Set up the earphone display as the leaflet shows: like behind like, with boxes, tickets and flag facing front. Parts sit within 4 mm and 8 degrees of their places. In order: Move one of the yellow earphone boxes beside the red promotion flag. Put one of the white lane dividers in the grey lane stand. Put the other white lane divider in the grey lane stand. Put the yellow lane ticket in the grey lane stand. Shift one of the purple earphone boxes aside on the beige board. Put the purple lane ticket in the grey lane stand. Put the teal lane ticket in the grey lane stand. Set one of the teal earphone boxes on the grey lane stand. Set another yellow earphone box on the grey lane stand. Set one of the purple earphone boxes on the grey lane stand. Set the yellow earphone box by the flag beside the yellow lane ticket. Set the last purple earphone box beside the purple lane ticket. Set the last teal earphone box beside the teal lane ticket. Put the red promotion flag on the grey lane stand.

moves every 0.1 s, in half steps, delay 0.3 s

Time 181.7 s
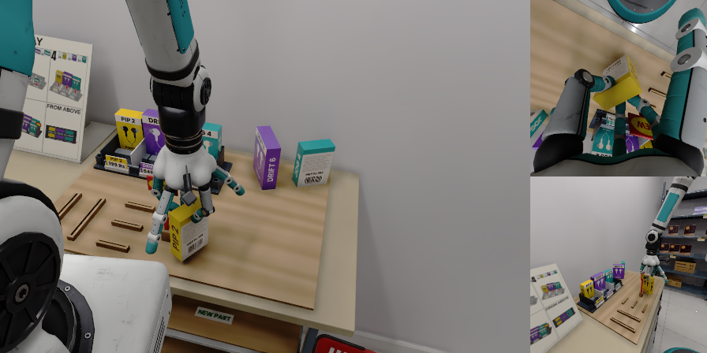C538 R472625380500600500425500566029t500477645i602467638m510520645r490520645l397466638e462474330

R495376504500494500500i493502504l505502503
R490380516498486501500i494502503m491475485r509473483l505502503
R474396535498470501500i494502503m492475485
R455424559498448501500
R438456580500430500500
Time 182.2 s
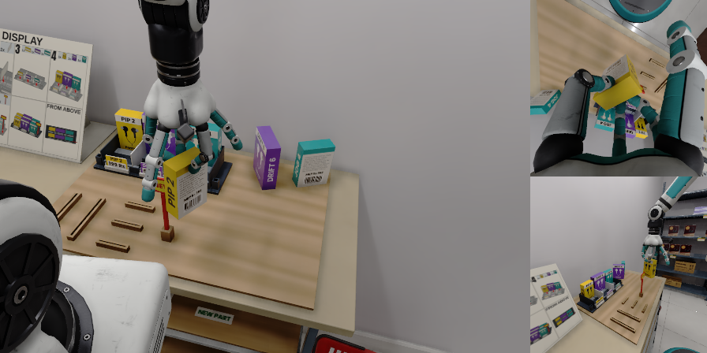C538 R471594381500600501422500562029t500477645i593470643m511520645r490520645l405469643e457464306

R432486592500420500500m493475485r508472483l502500501
R429510594500416500500
R428526595500414500500
R428536593501416502500
R429544591501418502500m494475486r507472484
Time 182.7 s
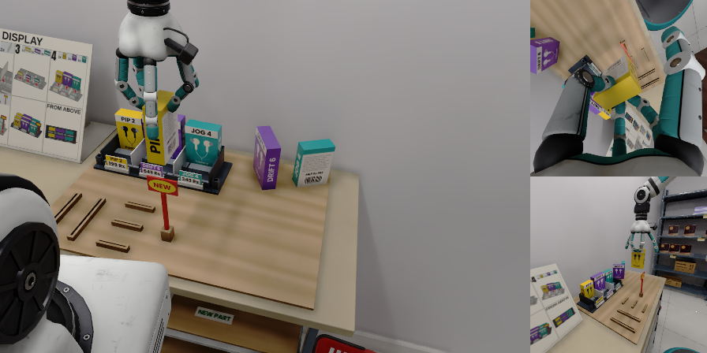C538 R455584402500600500400500503029t500477645i589471645m511519645r489519645l408470644e453467316

R433550589501418502500
R431554587501420502500
R434558585501422502500
R438562582502426503500m495475486r506472484
R446560573502434503500
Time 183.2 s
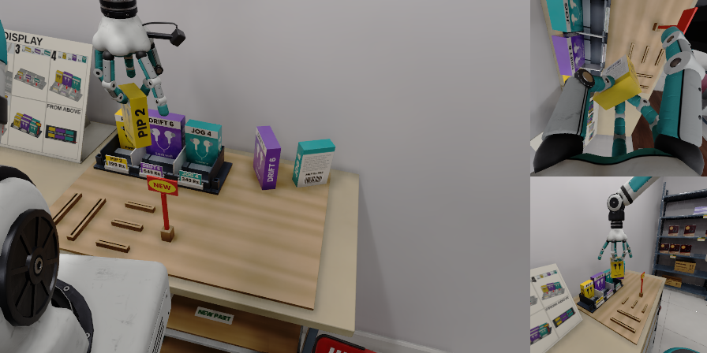C538 R436596427501600498426499432029t500477645i589471645m511519645r489519645l408470644e446482341

R456552560504446502500
R469542542503460500500m496474486r505472484
R481532525501476502500
R491522512501488502500
R500510503m497475486r504472484
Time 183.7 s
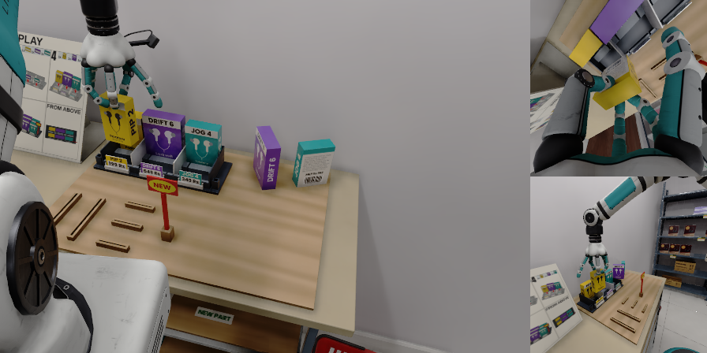C538 R421611446501600499474499404029t500477646i589471645m511519645r489519645l408470644e439501357

R503504500
hold
R503498498m498475487r503472485
hold
hold
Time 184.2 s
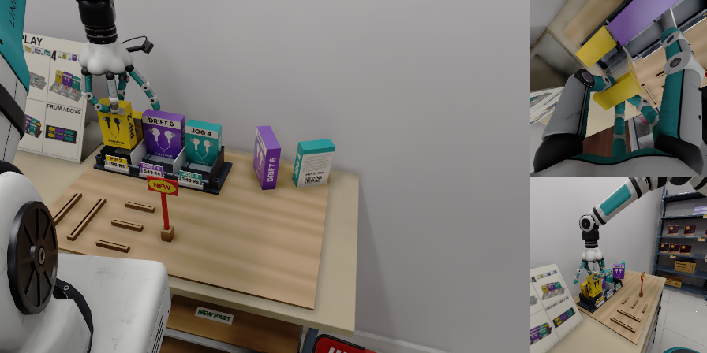C538 R420615448500600499479499402029t500477646i589471645m511519644r489519645l408470644e438504359

hold
Rt500532478m499474488
hold
Rm500474488r502471485
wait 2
R499504496507500499500
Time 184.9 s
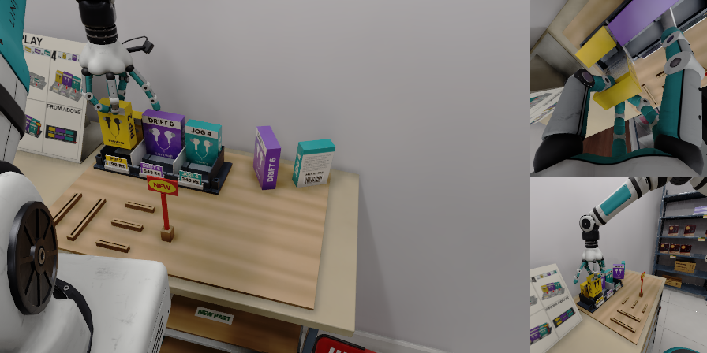C538 R420615447500600499479499402029t500477646i589471645m512519645r489519645l408470644e438504359

R498512494512500499500
R499522493m501474487r500471485
R502534496503500500500
R503540498
R503540498
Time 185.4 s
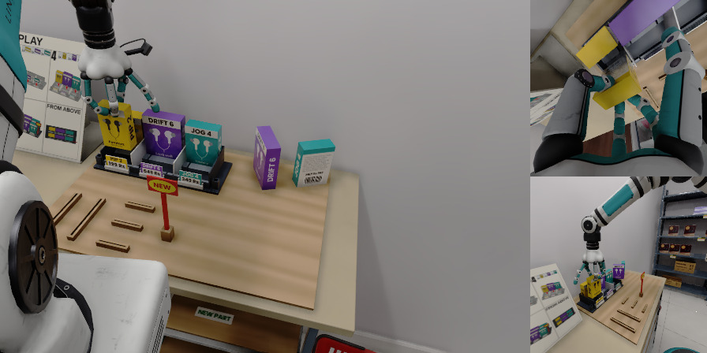C538 R420618447501600504479504402029t500477646i589471645m512518645r489519645l408470644e437503358

R502532499
R502528499
R502522499
R502516496m502475488r499471486
R503506498
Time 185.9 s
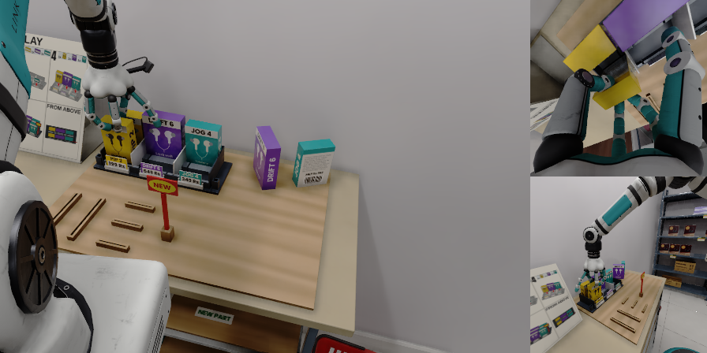C538 R420628447501600504479504402029t500477646i589471645m512518645r488518645l408470644e437508361

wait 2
Rm503474488r498471486
Rt500526484m500481491r501478489
Rt500509496m500494498r501493498
Rt500499500m500501500r499500500
Rr499501500
Rt500500499m501501500
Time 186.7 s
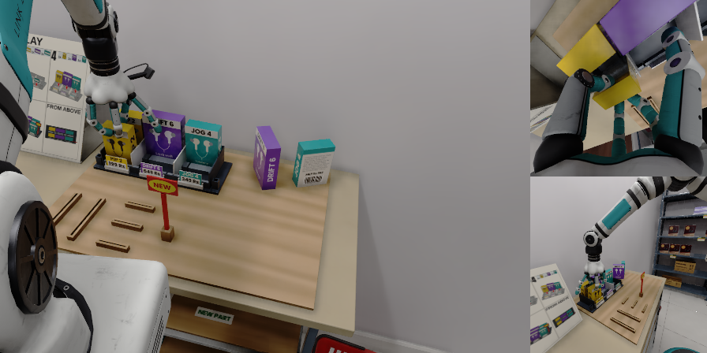C538 R420630447500600504479504402029t500476646i589471645m512518645r488518645l408470644e437509362

Rm502500500r499500500
Rt500499499m503502500r497502500
Rt500498499m504503500r496503500
Rt500497500
Rt500498500m501501500r499501500
R500494497i503499499m501501500r499502500l497499499
R503474498t500495501i512496493m504504501r496505501l488496493
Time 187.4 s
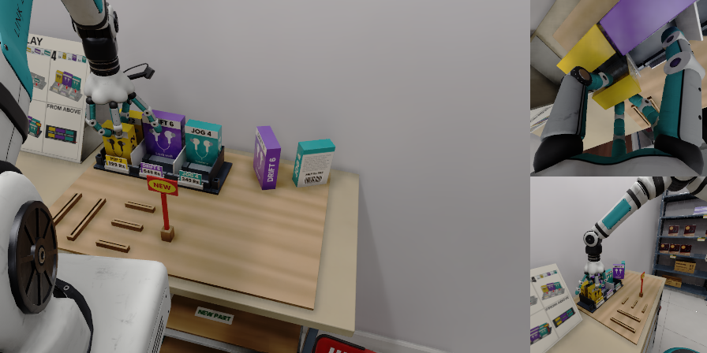C538 R420630447501600504479504402038t500472646i589471645m515522645r485522646l408470644e437509362

R506450498500506500500i513496492m504505501
R524430499501528502500i516495489m504504501l491498494
R543426497500554503500i512496492r498502500l490497491
R558438495498572504500i509497494
R563456496498582504500i506498495l493498494
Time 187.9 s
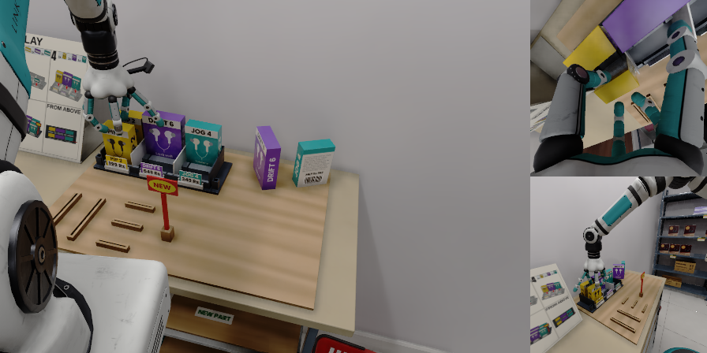C538 R420623447501600504475505403050t500466647i599468639m519526646r481527646l398467639e438504359

R566468496500586503500
R567476495500586503500i503499497l494498495
R566480494498584504500
R566484496498584504500
R566488496500586503500l498499498
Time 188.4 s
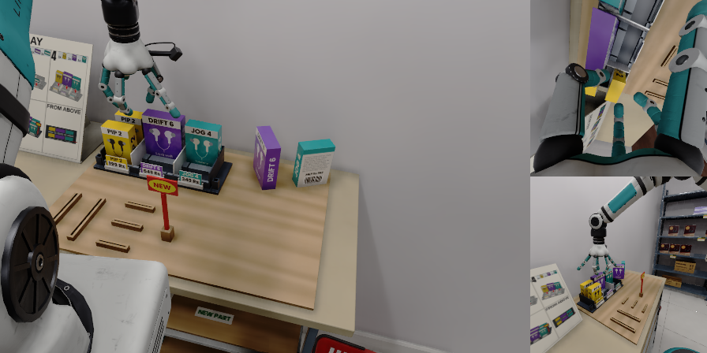C538 R438610447500600504413502450053t500465647i610464631m520528646r480528646l389464631e446497355

R565490495498586501500
R565490495498586501500
R566492496500586503500l499500499
R566494496500584503500
R566498496500584503500
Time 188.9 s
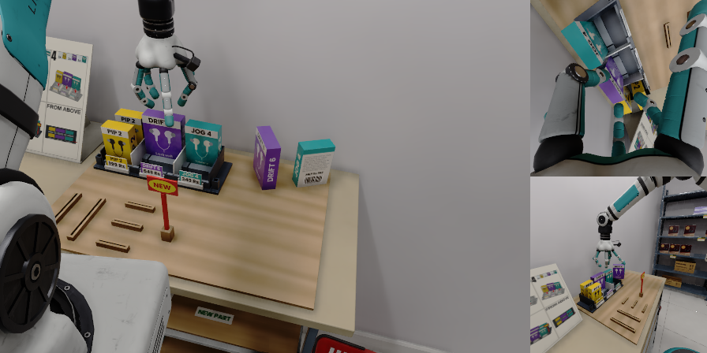C538 R453607446500600503402500520053t500465647i611464631m520528646r480528646l388463630e454495354

R566500496498586501500
R566500496498586501500
R565500495498584501500l498499498
R566504494500584500500
R565506495500586500500
